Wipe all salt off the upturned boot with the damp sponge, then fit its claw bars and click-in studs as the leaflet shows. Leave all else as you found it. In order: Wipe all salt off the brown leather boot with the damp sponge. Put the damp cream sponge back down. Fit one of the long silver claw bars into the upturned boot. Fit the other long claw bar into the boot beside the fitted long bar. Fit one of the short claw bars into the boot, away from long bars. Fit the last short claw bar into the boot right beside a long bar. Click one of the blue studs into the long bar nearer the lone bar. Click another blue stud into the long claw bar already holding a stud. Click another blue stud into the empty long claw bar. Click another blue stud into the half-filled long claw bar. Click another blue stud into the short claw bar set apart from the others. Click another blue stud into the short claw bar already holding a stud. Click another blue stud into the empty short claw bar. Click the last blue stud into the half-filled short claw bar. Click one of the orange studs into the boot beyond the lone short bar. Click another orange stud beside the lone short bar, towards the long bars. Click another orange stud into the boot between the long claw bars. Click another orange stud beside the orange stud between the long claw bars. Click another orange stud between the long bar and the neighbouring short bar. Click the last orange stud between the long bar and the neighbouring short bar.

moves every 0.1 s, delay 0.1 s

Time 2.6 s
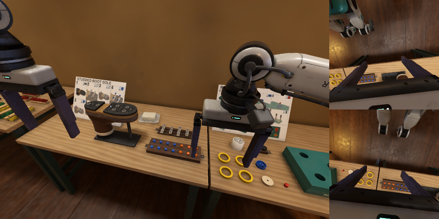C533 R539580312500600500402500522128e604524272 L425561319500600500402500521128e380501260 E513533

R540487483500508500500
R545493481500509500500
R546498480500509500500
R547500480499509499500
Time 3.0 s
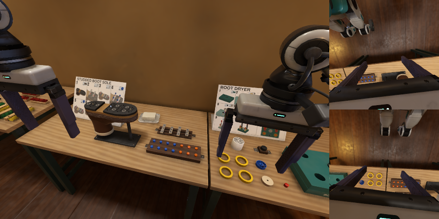C533 R558573305500600501406499534128e617523260 L425561319500600500402500521128e380501260 E513533

R546500481499508499500
R539500484499507500500e520503467
R531500487499506500500
R520500491500504499500
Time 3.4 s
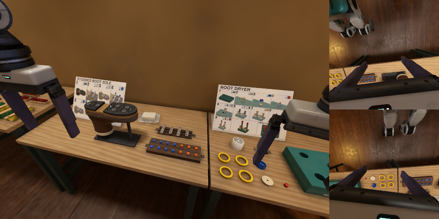C533 R577573297499600500411499545128e628526244 L425561319500600500402500521128e379501260 E513533

R512500495500502499500
R505500498
hold
hold
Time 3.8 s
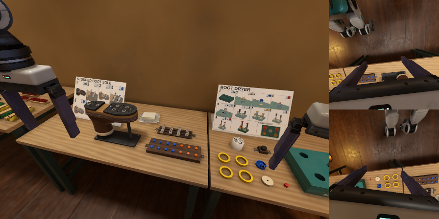C533 R584573294500600500413500549128e631527239 L425561319500600500402500521128e380501260 E513533

B500500502
B500500509
B500500519
B500500529
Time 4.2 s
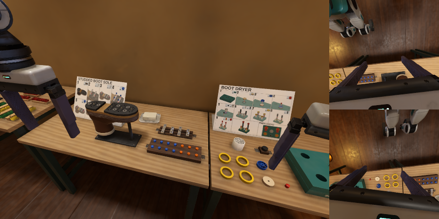C533 R583574294500600500413500549128e631527239 L425561319500600500402500521128e379501260 E513533

L499500500 B500500538
B500500546
R499500501 B500500553
L499500499 B500500560
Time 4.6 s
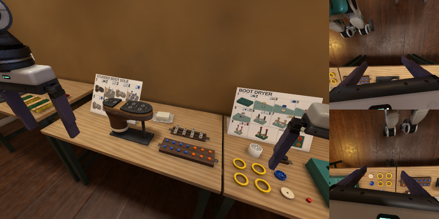C533 R583574294500600500413500549128e631527239 L425561319500600500402500521128e379501260 E513533

B500500566
B500500571
L500500500 B500500575
B500500577
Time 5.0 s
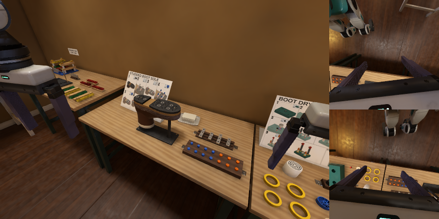C533 R583574294500600500413500549128e630527243 L425561319500600500402500521128e378501256 E513533

B500500578
B500500578
B500500577
B500500574
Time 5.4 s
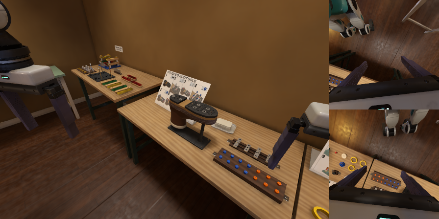C533 R583574294500600500413500549128e631527240 L425561319500600500402500521128e379501260 E513533

B500500570
B500500565
B500500559
B500500553
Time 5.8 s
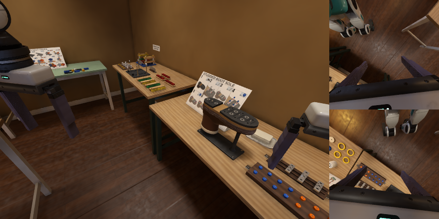C533 R583574294500600500413500549128e631527240 L425561319500600500402500521128e379501260 E513533

B500500545
B500500536
L501500500 B500500527
R501500499 L501500501 B500500517
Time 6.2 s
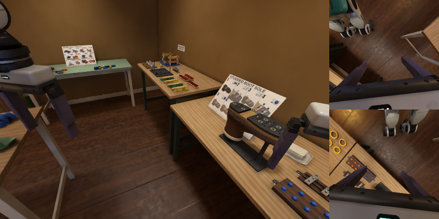C533 R583574294500600500413500549128e631527240 L425561319500600500402500521128e379501260 E513533

L501500501 B500500507
B503500501
B510500500
B519500500
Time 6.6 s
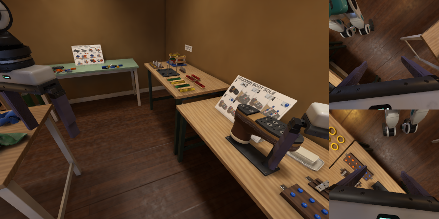C533 R583573294500600500413500549128e631527240 L425561319500600500402500521128e380501260 E513533

B527500500
B535500500
B542500500
B548500500
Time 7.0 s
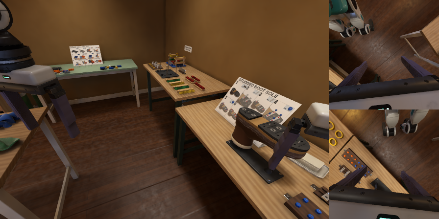C533 R583573294500600500413500549128e631527240 L425561319500600500402500521128e380501260 E513533

B554500500
B559500500
B562500500
B565500500
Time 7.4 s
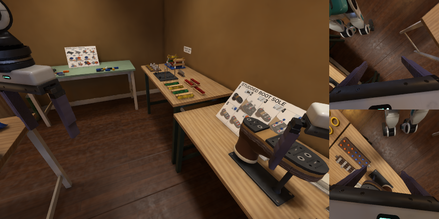C533 R583573294500600500413500549128e631527239 L425561319500600500402500521128e380501260 E513533

B567500500
B568500500
B568500499
B568500499
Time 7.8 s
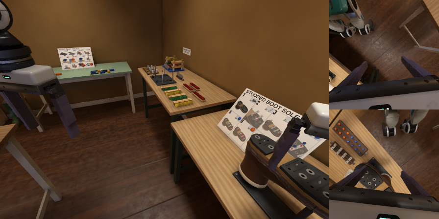C533 R583574294500600500413500549128e631527239 L425561319500600500402500521128e379501260 E513533

B566500500
B562500500
B557500500
R500499499 B553500500
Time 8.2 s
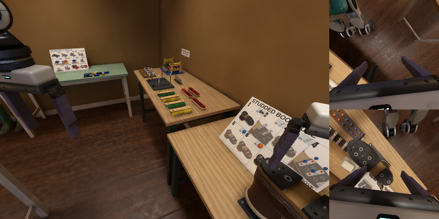C533 R583574294500600500413500549128e631527239 L425561319500600500402500521128e379501260 E513533

B547500500
B541500500
B533500500
B526500500
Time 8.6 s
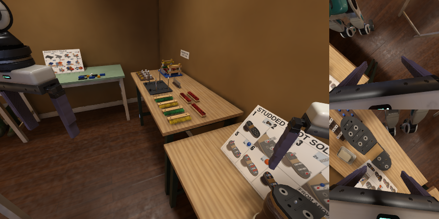C533 R583573294500600500413500549128e631527241 L425561319500600500402500521128e380500262 E513533

B518500500
B510500500
B503500497
B499500490
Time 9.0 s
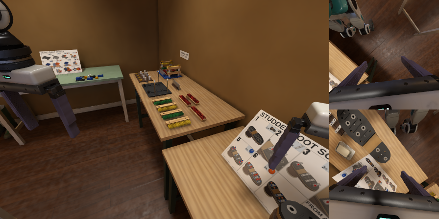C533 R583573294500600500413500549128e631527239 L425561319500600500402500521128e379500260 E513533

B499500478
R501500500 L501500500 B500500465
R502501500500501500500 L502500501 B501500454
B501500445
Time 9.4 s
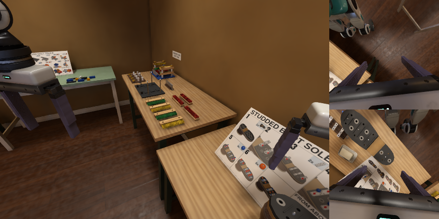C533 R584573294500600500413500549128e631527237 L425561319500600500402500521128e381501262 E513533

R500500499 B500500438
B500500432
L500500500 B500500427
R501500500 B500500425
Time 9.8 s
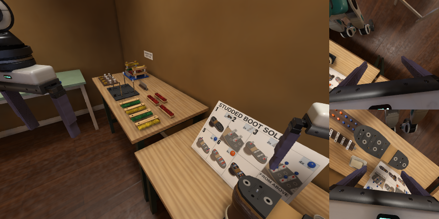C533 R584573294500600500413500549128e631527239 L426561319500600500402500521128e380500260 E513533

B500500426
B500500428
L500500500 B500500432
B500500439
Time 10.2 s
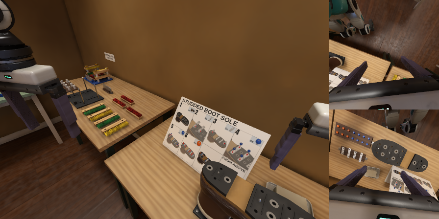C533 R584573294500600500413500549128e631527239 L426561320500600500402500521128e380500260 E513533

R499500500 B500500447
B500500456
L499500500 B500500467
B500500480
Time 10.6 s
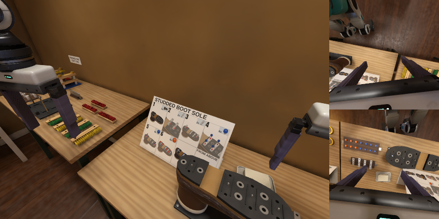C533 R584573294500600500413500549128e631527237 L426561320500600500402500521128e381500262 E513533

R499500501 B500500492
L499500499
hold
hold
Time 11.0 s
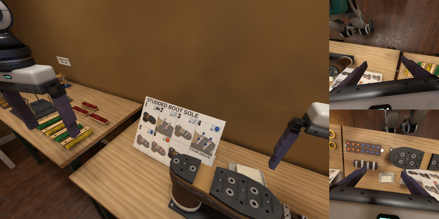C533 R583573294500600500413500549128e631527239 L425561319500600500402500521128e380500260 E513533

L500500500
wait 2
E493504
E470518
E439538
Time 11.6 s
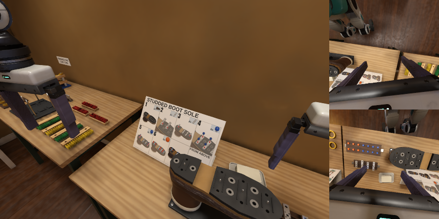C533 R583573294500600500413500549128e631527240 L425561319500600500402500520128e379501259 E513533

E412555
E401561
E411555
E439537
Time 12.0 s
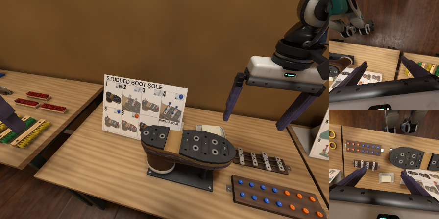C544 R558569319500600500402500519128e620522282 L400557292500600500401500489128e375496221 E494545

hold
hold
hold
hold
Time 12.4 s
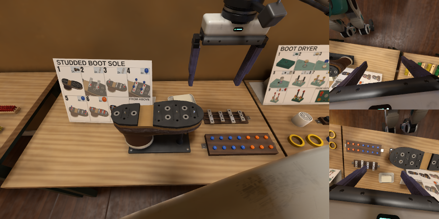C552 R538566330500600500400500498128e606520307 L389554272500600500405500468128e380494197 E482552

hold
hold
R497508511499508501460
R494517522497516502460
R492525532496523502460
